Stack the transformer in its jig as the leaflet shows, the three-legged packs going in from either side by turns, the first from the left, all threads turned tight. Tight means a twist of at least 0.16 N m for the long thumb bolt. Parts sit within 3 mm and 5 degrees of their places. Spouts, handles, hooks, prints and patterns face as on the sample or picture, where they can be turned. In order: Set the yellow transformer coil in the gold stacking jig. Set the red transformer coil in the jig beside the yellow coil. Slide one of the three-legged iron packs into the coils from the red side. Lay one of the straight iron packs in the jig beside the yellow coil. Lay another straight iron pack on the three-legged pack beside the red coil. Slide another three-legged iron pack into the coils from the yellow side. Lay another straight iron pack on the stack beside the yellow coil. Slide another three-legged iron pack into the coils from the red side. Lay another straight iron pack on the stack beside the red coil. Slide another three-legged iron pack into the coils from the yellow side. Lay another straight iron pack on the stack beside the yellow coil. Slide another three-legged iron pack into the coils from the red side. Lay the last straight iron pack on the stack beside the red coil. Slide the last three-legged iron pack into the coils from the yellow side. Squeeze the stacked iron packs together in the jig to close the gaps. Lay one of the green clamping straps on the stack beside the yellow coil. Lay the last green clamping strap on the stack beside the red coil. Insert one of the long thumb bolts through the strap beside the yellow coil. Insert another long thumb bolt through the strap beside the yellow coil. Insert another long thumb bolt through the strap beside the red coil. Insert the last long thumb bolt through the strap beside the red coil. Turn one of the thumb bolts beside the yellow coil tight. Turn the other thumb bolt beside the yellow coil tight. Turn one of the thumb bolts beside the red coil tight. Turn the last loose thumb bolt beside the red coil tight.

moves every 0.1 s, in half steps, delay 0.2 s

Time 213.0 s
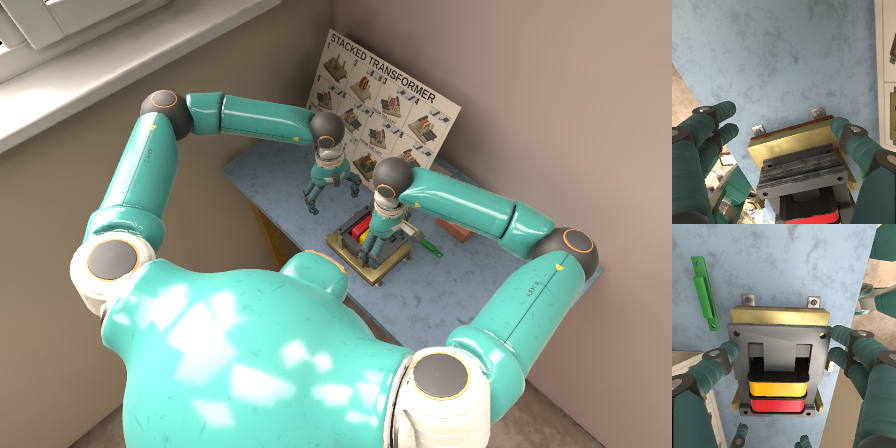C557 R517701366500600500432500426087t500448646i512551647m488552647e581648327 L487706401500600500593500537089t500554645i512447647m488448646e415631396

hold
hold
R511496491t500504500i500496500m500496500
R521494481502498500500
R530498474t500504500i500496500m500496500
R530504474500498498500t500506500i500496500m500496500
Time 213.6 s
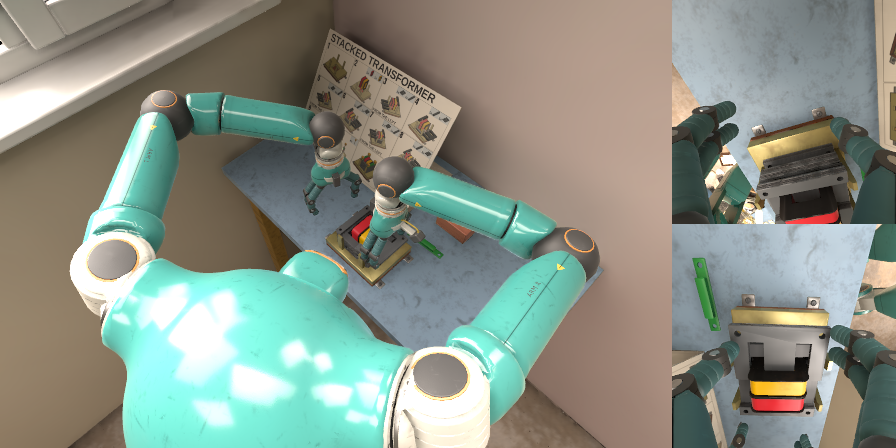C557 R519700365500600500433500426084t500449646i512550647m488550647e584648325 L487706401500600500593500537089t500554645i512447647m488448646e414631396

R521512481500498498500t500501500i500499500m500498500
R508520492t500504500i500495500m500495500
R496516504t500512499i500489499m500489499
R489508513t500499500i500501500m500501500
R485502517
